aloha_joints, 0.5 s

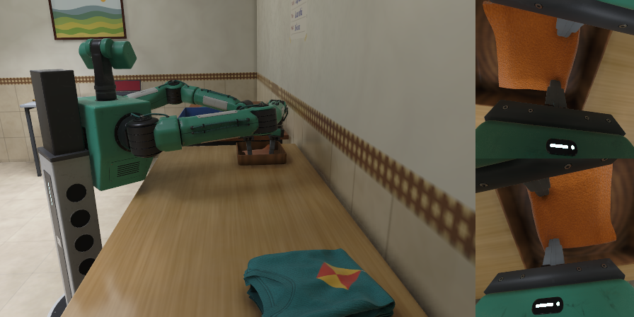R joints 95 29 -97 68 102 -88 -103, 719 -197 40, -8 7 -99, 62 78 1, 0. L joints 102 -3 -106 68 105 -74 30, 638 -136 40, 7 -7 -99, -62 -78 1, 0. Torso joints 474. Base. Camera -428 -1305 497, 62 73 -29, 76 -65 -2
[1.782, -0.053, -1.854, 1.184, 1.836, -1.289, 0.516, 0.00, 1.664, 0.506, -1.696, 1.186, 1.777, -1.539, -1.802, 0.00, 0.474, 0.000, 0.000, 0.000]

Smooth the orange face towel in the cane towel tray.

[1.780, -0.056, -1.853, 1.185, 1.832, -1.287, 0.521, 0.00, 1.661, 0.512, -1.695, 1.193, 1.775, -1.537, -1.800, 0.00, 0.474, 0.000, 0.000, 0.000]
